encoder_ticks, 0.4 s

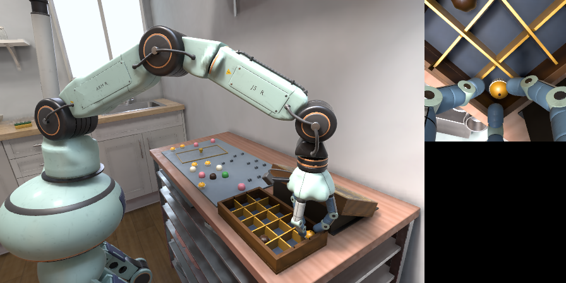R joints 48 56 61 6 59 -65, 415 -489 49, -1 0 -100, 97 24 -1, 27, tips 0 -22 146, 19 11 146, -17 10 146. Torso joints 279. Base. Camera 28 -789 425, 44 84 -32, 87 -48 -8
2596,2687,2740,2121,2716,1305,27,0,-22,146,19,11,146,-17,10,146,279,0,0,2048

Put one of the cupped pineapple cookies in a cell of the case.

2594,2666,2755,2120,2719,1300,29,0,-22,146,20,11,146,-21,11,147,279,0,0,2048
